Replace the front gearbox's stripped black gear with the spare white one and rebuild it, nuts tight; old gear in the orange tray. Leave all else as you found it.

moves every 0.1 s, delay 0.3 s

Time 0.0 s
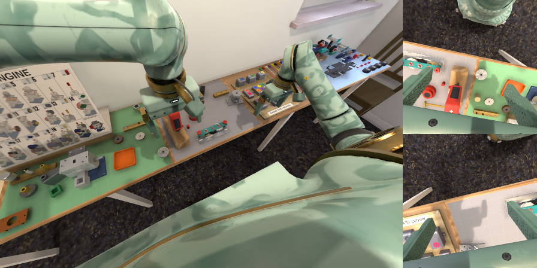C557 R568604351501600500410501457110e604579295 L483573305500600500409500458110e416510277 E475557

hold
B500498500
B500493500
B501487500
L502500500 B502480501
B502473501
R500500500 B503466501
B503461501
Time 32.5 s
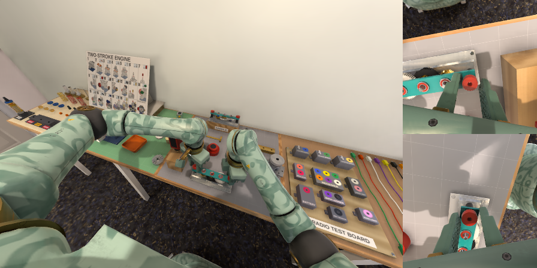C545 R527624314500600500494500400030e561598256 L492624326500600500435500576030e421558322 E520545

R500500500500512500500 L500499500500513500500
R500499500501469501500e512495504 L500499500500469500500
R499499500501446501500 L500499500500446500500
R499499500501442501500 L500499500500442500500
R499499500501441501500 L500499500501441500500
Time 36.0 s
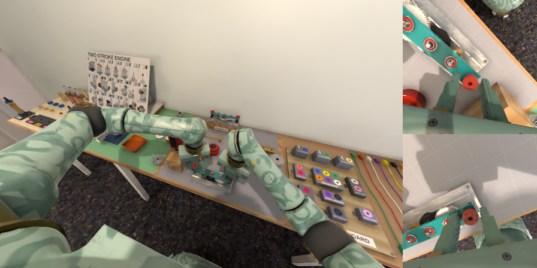C545 R527624314500600500582500442030e568594259 L492624326500600500401500485030e421556322 E520545

R500500499500558499500e491505496 L500500500500559501500
R500500500500558499500e497502499 L500500499500558501500
R500500500499551499470e501500501 L500499499500551500470
R500499500500511500500 L500499500500511500500
R500498500501469501500 L500499500500470500500
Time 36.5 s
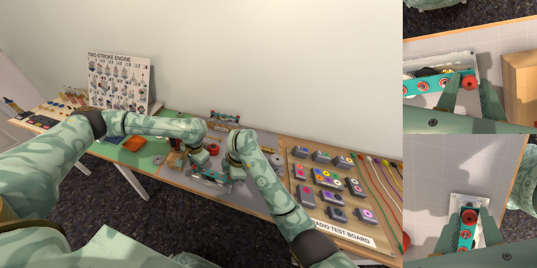C545 R527624314500600500494500400030e561598256 L492624326500600500435500576030e420558321 E520545

R500497500501446501500e516491507 L500499500500446500500
R500497500501441500500 L500498500500442500500
R499496500501441500500 L500498500501441500500
R499496500501441501500 L500497500501441500500
R499495500502441501500e507495504 L500497500501442499500
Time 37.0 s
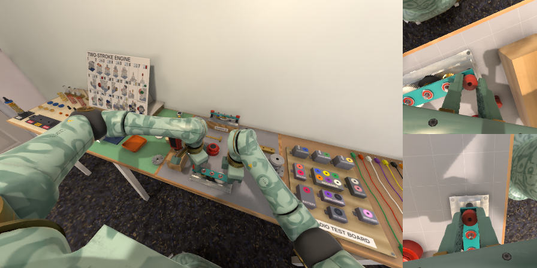C545 R527624314500600500494500400022e564596257 L492624326500600499435500576021e420558322 E520545

R499495500502446501500e503498501 L500497500501446499500
R499495500502465501500e501499500 L500496500500464500500
R499495500501486501500
L500496500501498500500
hold
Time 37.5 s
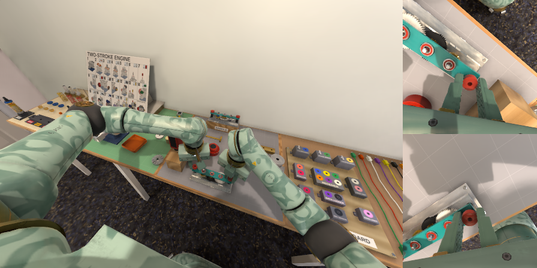C545 R527624313501600499583499444022e569593260 L492624326500600500401500483021e421555322 E520545

hold
R499495500500524500510 L500497500500524500510
R499496500500547500509 L500497500500547500509
R500499499500559500500 L500498499500558500500e498509497
R501503499499559499500 L500501499500558500500
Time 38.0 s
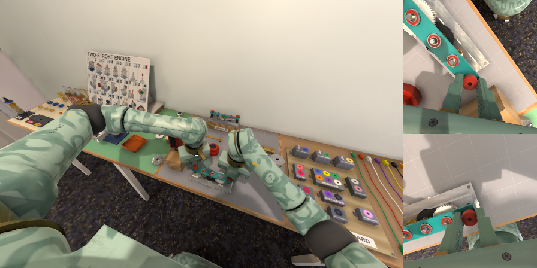C545 R527624313501600499589499455022e570593260 L492624326500600499404500471021e421554322 E520545

R501502499499558499500 L500501499500558501500
R500501499499558499500e491505497 L500500500500559501500
R500501499499557499500 L500501499500558500500
R500501500499558499500 L500501499500558500500
R500500500499558500500 L499500500500559500500
